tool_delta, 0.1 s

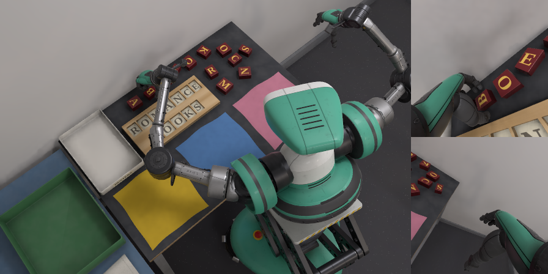R 406 1341 1078, 0 100 0, -47 0 88, 96, tips 15 -12 123, 21 106 124, 4 106 125, -13 107 122, -28 104 102. L -275 1487 932, -14 98 -15, 72 -1 -70, 56, tips 15 -12 124, 24 -82 126, 6 -82 125, -10 -40 66, -22 -39 60. Base. Camera 1520, -3 90 44, 100 4 0

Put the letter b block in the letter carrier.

R500500500 L502500505500500500500t500500500i500500500m500501500r500500500l501500499
